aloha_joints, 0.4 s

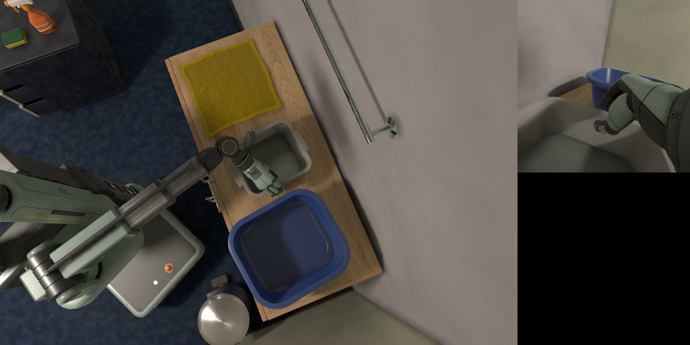R joints -80 88 129 116 -65 -77 113, 356 679 108, 48 31 -82, 87 -31 39, 32, tips 15 24 124, 21 70 125, 4 71 125, -12 72 122. Torso joints 536. Camera 416 500 1335, -11 13 -99, 74 67 0
[-1.396, 1.540, 0.129, 0.116, -1.133, -1.338, 1.972, 0.33, 0.015, 0.024, 0.124, 0.021, 0.070, 0.125, 0.004, 0.071, 0.125, -0.012, 0.072, 0.122, 0.536]

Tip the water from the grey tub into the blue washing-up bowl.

[-1.405, 1.506, 0.136, 0.124, -1.127, -1.329, 2.015, 0.36, 0.015, 0.022, 0.124, 0.021, 0.071, 0.125, 0.004, 0.072, 0.125, -0.012, 0.072, 0.122, 0.536]
